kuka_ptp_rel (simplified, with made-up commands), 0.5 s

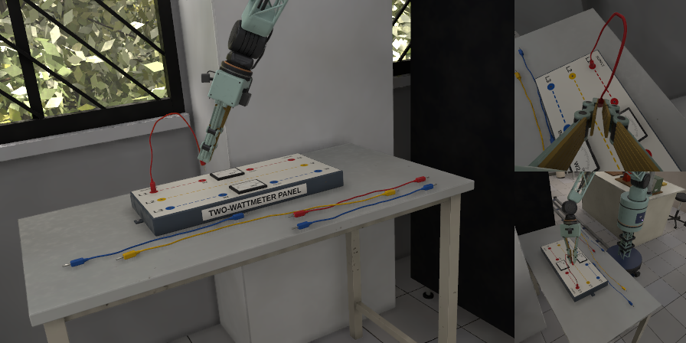R joints 73 54 82 38 32 -66, 428 -938 146, 39 -19 -90, -59 -80 -9, 11. Torso joints 221. Camera 895 408 521, -40 -87 -30, -89 44 -9

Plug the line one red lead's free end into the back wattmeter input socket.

PTP_REL {A1 2.82, A2 3.07, A3 -0.04, A4 21.78, A5 -1.52, A6 -29.41}
GRIP(0.0)
